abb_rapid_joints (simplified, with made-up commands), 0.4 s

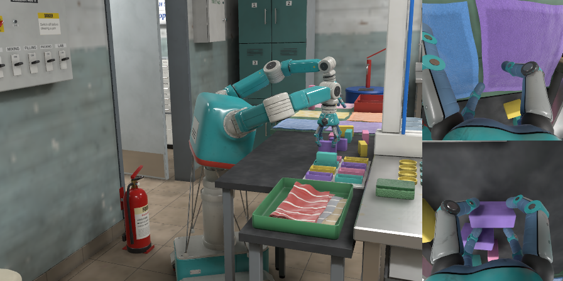R joints 119 104 -92 116 -68 94 112, 397 -418 43, 0 1 -100, -23 97 1, 60, tips 0 -36 123, 37 0 123, 0 37 123, -37 0 123. L joints 132 25 -99 48 -63 89 58, 612 42 110, 20 4 -98, 96 20 21, 43, tips 0 28 123, 97 0 108, 0 -29 123, -96 0 108. Torso joints 188. Base. Camera -312 -2133 509, 13 96 -24, 99 -14 -3
T_ROB_R: MoveAbsJ [119.2,104.3,-92.2,116.2,-67.8,93.9,112.3], v10, fine, tool0;
T_ROB_R: g_MoveTo 60.0;
T_ROB_R: Set_thumb [0.0,-36.4,123.2];
T_ROB_R: Set_index [36.9,0.0,122.7];
T_ROB_R: Set_middle [0.0,37.0,123.0];
T_ROB_R: Set_ring [-37.1,0.0,122.8];
T_ROB_L: MoveAbsJ [132.1,25.2,-99.0,47.8,-62.5,88.6,58.4], v10, fine, tool0;
T_ROB_L: g_MoveTo 43.5;
T_ROB_L: Set_thumb [0.0,28.1,122.7];
T_ROB_L: Set_index [96.5,0.0,108.1];
T_ROB_L: Set_middle [0.0,-28.8,123.0];
T_ROB_L: Set_ring [-96.5,0.0,108.4];
Set_torso [187.7];
Set_base [0.0,0.0,0.0];

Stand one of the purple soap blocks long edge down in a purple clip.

T_ROB_R: MoveAbsJ [118.6,104.4,-92.4,116.7,-68.2,93.0,112.3], v20, fine, tool0;
T_ROB_R: g_MoveTo 60.2;
T_ROB_R: Set_thumb [0.0,-36.4,123.0];
T_ROB_R: Set_index [37.0,0.0,122.7];
T_ROB_R: Set_middle [0.0,37.7,123.0];
T_ROB_R: Set_ring [-37.6,0.0,122.8];
T_ROB_L: g_MoveTo 43.6;
T_ROB_L: Set_thumb [0.0,28.2,122.7];
T_ROB_L: Set_index [96.7,0.0,108.0];
T_ROB_L: Set_middle [0.0,-28.3,122.9];
T_ROB_L: Set_ring [-96.2,0.0,108.6];
